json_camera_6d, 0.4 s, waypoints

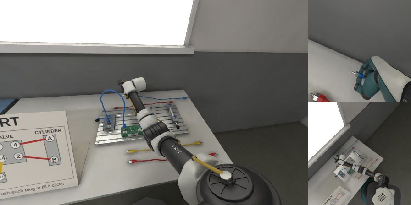R -197 -44 841, -40 68 61, -18 -71 68, 2, tips 18 34 106, 18 59 108, 6 43 68, -10 40 61, -21 40 55. Base. Head -41 36. Camera 565, 7 -76 -65
{"arm": {"position": [-0.197, -0.044, 0.841], "rotation": [-0.896, -0.162, -0.413, -0.184, -0.712, 0.678], "gripper": 0.002, "thumb": [0.018, 0.034, 0.106], "index": [0.018, 0.059, 0.108], "middle": [0.006, 0.043, 0.068], "ring": [-0.010, 0.040, 0.061], "little": [-0.021, 0.040, 0.055]}, "base": [0.000, 0.000, 0.000], "head": [-0.715, 0.620]}

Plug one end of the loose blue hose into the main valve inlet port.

{"arm": {"position": [-0.153, -0.074, 0.810], "rotation": [-0.887, 0.120, -0.447, -0.356, -0.794, 0.494], "gripper": 0.000, "thumb": [0.020, 0.051, 0.097], "index": [0.022, 0.042, 0.097], "middle": [0.006, 0.043, 0.064], "ring": [-0.010, 0.041, 0.057], "little": [-0.021, 0.041, 0.051]}, "base": [0.000, 0.000, 0.000], "head": [-0.714, 0.620]}
